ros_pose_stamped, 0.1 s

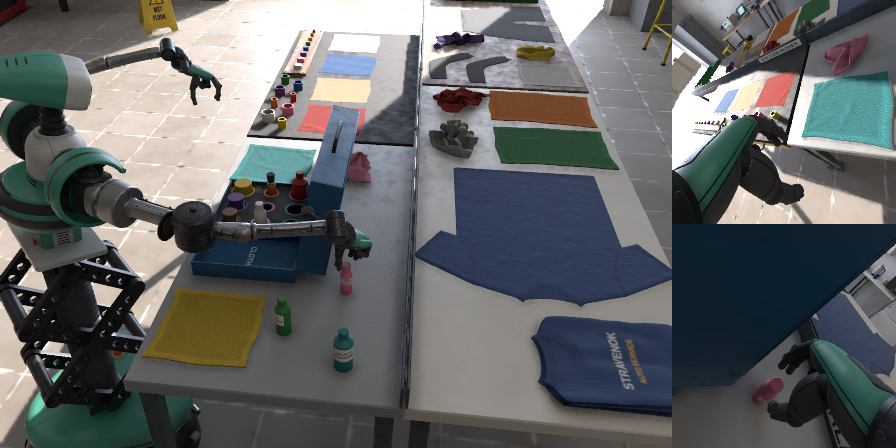R 560 -582 916, -4 14 -99, 96 26 0, 48, tips 15 16 124, 24 78 125, 6 78 125, -10 41 66, -22 39 59. L 633 312 1040, 0 0 -100, -99 11 0, 66, tips 15 -6 125, 23 -88 126, 6 -87 126, -10 -40 66, -22 -39 59. Base. Camera -284 -1634 2002, 50 64 -58, 79 -61 0
right_pose: {position: {x: 0.5604, y: -0.5821, z: 0.9161}, orientation: {x: -0.605, y: -0.793, z: -0.044, w: 0.056}}
right_gripper: {position: 0.0476}
right_thumb: {thumb_x: 0.0148, thumb_y: 0.0156, thumb_z: 0.1242}
right_index: {index_x: 0.0235, index_y: 0.0781, index_z: 0.1251}
right_middle: {middle_x: 0.0063, middle_y: 0.0784, middle_z: 0.1254}
right_ring: {ring_x: -0.0096, ring_y: 0.0406, ring_z: 0.0663}
right_little: {little_x: -0.0215, little_y: 0.0391, little_z: 0.0593}
left_pose: {position: {x: 0.6333, y: 0.3116, z: 1.0403}, orientation: {x: 0.667, y: -0.745, z: 0.000, w: 0.002}}
left_gripper: {position: 0.0665}
left_thumb: {thumb_x: 0.0152, thumb_y: -0.0058, thumb_z: 0.1246}
left_index: {index_x: 0.0234, index_y: -0.0876, index_z: 0.1258}
left_middle: {middle_x: 0.0062, middle_y: -0.0870, middle_z: 0.1257}
left_ring: {ring_x: -0.0097, ring_y: -0.0403, ring_z: 0.0658}
left_little: {little_x: -0.0216, little_y: -0.0392, little_z: 0.0594}
base: {forward: 0.0000, left: 0.0000, turn_left: 0.000}

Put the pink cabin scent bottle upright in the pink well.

right_pose: {position: {x: 0.5606, y: -0.5800, z: 0.9036}, orientation: {x: -0.605, y: -0.793, z: -0.044, w: 0.056}}
right_gripper: {position: 0.0478}
right_thumb: {thumb_x: 0.0149, thumb_y: 0.0154, thumb_z: 0.1242}
right_index: {index_x: 0.0235, index_y: 0.0782, index_z: 0.1251}
right_ring: {ring_x: -0.0096, ring_y: 0.0406, ring_z: 0.0664}
right_little: {little_x: -0.0211, little_y: 0.0393, little_z: 0.0585}
left_pose: {position: {x: 0.6331, y: 0.3118, z: 1.0402}, orientation: {x: 0.667, y: -0.745, z: 0.000, w: 0.002}}
left_gripper: {position: 0.0666}
left_thumb: {thumb_x: 0.0147, thumb_y: -0.0058, thumb_z: 0.1246}
left_index: {index_x: 0.0234, index_y: -0.0878, index_z: 0.1258}
left_middle: {middle_x: 0.0061, middle_y: -0.0872, middle_z: 0.1258}
left_ring: {ring_x: -0.0097, ring_y: -0.0402, ring_z: 0.0659}
left_little: {little_x: -0.0214, little_y: -0.0394, little_z: 0.0591}
base: {forward: -0.0001, left: -0.0001, turn_left: 0.000}
